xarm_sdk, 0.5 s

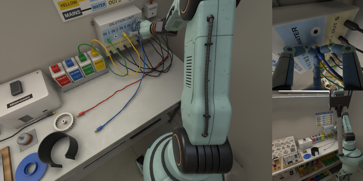R 643 -182 222, 83 35 -43, -56 46 -69, 11, tips 0 -9 128, 15 6 131, -13 5 132. Base. Head -32 58. Camera 27 174 695, 45 -28 -85, -53 -85 0
arm.set_servo_cartesian([642.8, -182.4, 221.9, -122.2, 35.2, -87.0])
arm.set_gripper_position(65)
arm.move_thumb(0.0, -9.5, 127.7)
arm.move_index(15.2, 6.5, 131.5)
arm.move_middle(-13.3, 5.3, 132.1)
base.move(0.0, 0.0, 0.0)
head.move(-31.9, 57.9)

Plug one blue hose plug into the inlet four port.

arm.set_servo_cartesian([645.2, -181.9, 221.1, -122.2, 35.3, -87.0])
arm.set_gripper_position(116)
arm.move_thumb(0.0, -15.9, 129.2)
arm.move_index(16.1, 8.4, 131.5)
arm.move_middle(-17.0, 7.9, 132.0)
base.move(0.3, 0.0, 0.0)
